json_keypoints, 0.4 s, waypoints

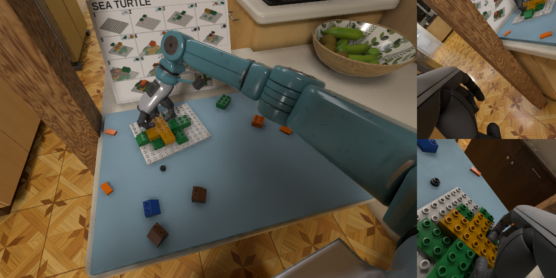R 621 -61 31, 0 -3 -100, -13 99 -3, 16, tips 17 25 107, 17 67 108, 7 45 63. L 427 383 136, 0 0 -100, -91 42 0, 26, tips 16 -18 106, 16 -75 107, 6 -44 74. Base. Head -24 52. Camera 197 -31 471, 56 -25 -79, -41 -91 0
{"right": {"points": [621.1, -57.6, 151.3, 623.2, -78.6, 31.8, 618.5, -43.0, 30.8], "thumb": [17.1, 25.1, 106.5], "index": [17.1, 67.2, 107.7], "middle": [6.7, 44.9, 63.0]}, "left": {"points": [427.1, 383.1, 255.7, 406.0, 392.9, 135.7, 448.2, 373.2, 135.7], "thumb": [16.2, -17.9, 106.4], "index": [16.3, -75.0, 107.2], "middle": [6.3, -43.7, 73.9]}, "base": [0.0, 0.0, 0.000], "head": [-0.419, 0.909]}

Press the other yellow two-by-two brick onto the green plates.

{"right": {"points": [619.6, -58.4, 135.9, 620.0, -73.7, 16.4, 617.2, -53.1, 15.5], "thumb": [17.4, 43.2, 98.5], "index": [21.1, 48.2, 98.7], "middle": [6.7, 45.0, 63.0]}, "left": {"points": [427.8, 383.1, 255.4, 406.4, 393.0, 135.4, 449.0, 373.1, 135.4], "thumb": [15.4, -18.0, 106.8], "index": [16.0, -75.0, 107.2], "middle": [6.3, -43.8, 73.5]}, "base": [0.2, 0.0, 0.000]}
